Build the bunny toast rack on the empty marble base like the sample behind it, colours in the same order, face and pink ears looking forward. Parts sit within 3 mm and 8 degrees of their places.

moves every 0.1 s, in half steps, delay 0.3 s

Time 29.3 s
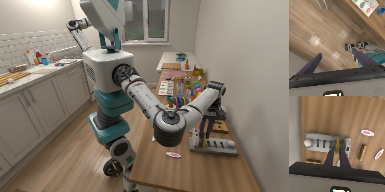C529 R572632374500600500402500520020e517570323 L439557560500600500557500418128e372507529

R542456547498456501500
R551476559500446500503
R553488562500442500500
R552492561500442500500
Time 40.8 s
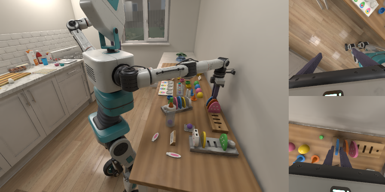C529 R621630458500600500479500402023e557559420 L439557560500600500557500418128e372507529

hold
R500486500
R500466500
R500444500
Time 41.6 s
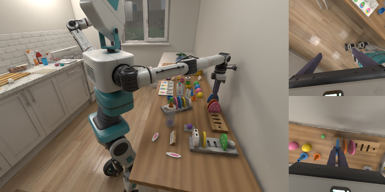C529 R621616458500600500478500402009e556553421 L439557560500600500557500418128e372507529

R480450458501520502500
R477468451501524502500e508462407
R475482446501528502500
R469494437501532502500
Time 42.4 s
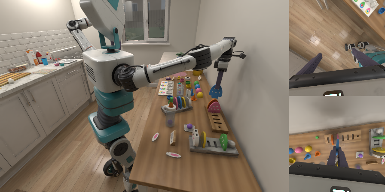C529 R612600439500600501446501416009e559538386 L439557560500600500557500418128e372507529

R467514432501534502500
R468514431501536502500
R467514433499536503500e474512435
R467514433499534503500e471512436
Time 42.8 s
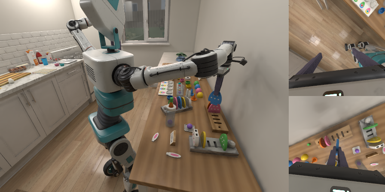C529 R605603423501600501426501433009e555540367 L439557560500600500557500418128e372507529

R467512433500534500500
R467512432500534500500
R467514432499536503500
R467514432499536503500
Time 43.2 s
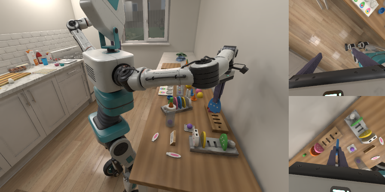C529 R598606408501600501410501456009e548544351 L439557560500600500557500418128e372507529

R467514433498534501500
R467514433498534501500
R467516432500534500500
R467520432500536500500
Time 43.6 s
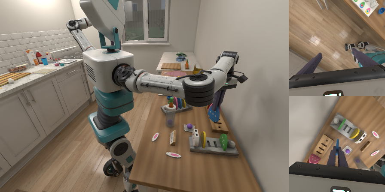C529 R590609393500600501402500482009e539552338 L439557560500600500557500418128e372507529

R467530433499534503500
R469542437499532503500e450546469
R480548458498522501500e460540478
R492546482500510500500
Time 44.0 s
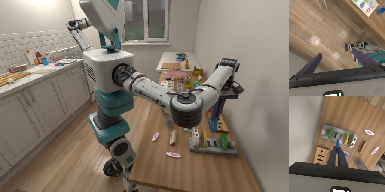C529 R583614378500600501400500509009e528562328 L439557560500600500557500418128e372507529

R498530496
R500512500
hold
hold
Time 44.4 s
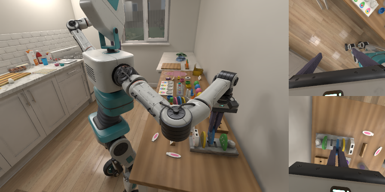C529 R580623372500600501402500520009e522567325 L439557560500600500557500418128e372507529

R500514500
R499526498498498501500
R499528498
R500524500
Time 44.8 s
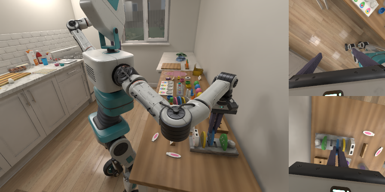C529 R580625372500600501402500520009e522567325 L439557560500600500557500418128e372507529

R500516500
hold
hold
hold
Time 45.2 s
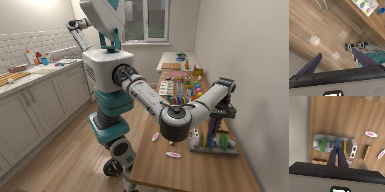C529 R580630372500600500402500519009e522567325 L438557560500600500557500418128e372507529

R500502500500500500511
hold
hold
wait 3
R500486500
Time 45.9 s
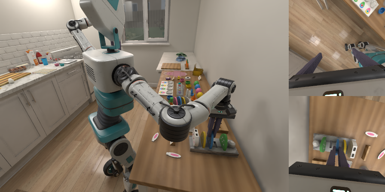C529 R580630372500600500402500519020e522567325 L439557560500600500557500418128e372507529

R500462500
R505444513500492500500
R517438534500478500500
R531450557500464500500
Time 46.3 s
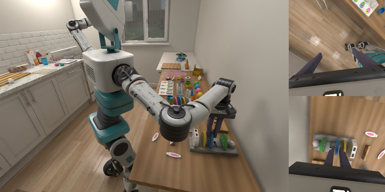C529 R580628372500600500402500519020e522567325 L439557560500600500557500418128e372507529

R543470575500452500500
R548488586500444500503
R549498590500440500500e564444564
R549500590500440500500e562446574
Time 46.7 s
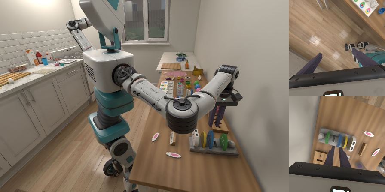C529 R585616381500600500400500498020e533558332 L439557560500600500557500418128e372507529

R548498588502442499500e554452577
R548500588502442499500e550466581
R550498587501442497500
R548500588501442497500
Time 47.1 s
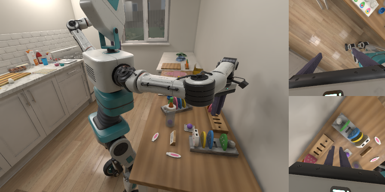C529 R596615401499600499411499454023e547546349 L439557560500600500557500418128e372507529

R549500590502442499500
R548504588500442500500
R548510586501442497500
R541518570501452497500
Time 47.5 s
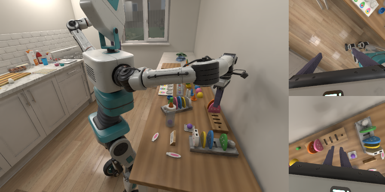C529 R607615421499600500440499420023e556543370 L439557560500600500557500418128e372507529

R527528543499470498500
R512528519501486497500
R504514505
hold
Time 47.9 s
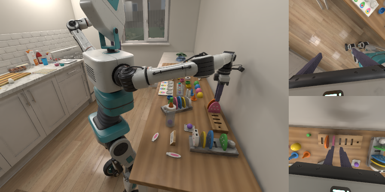C529 R616618438499600500475499403023e561546389 L439557560500600500557500418128e372507529

R502498499500500500500
hold
hold
R499512498
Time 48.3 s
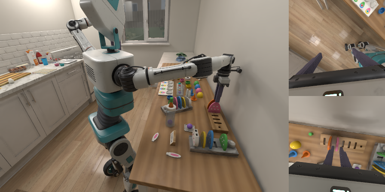C529 R617621440500600500479500402023e561547390 L439557560500600500557500418128e372507529

R501522497
R502524499
R502522499
R500528500
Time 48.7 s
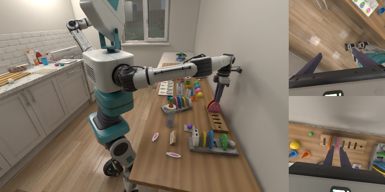C529 R617622439500600500479500402023e561548390 L439557560500600500557500418128e372507529

R500534500500500500477
R500522500
R500506500
hold
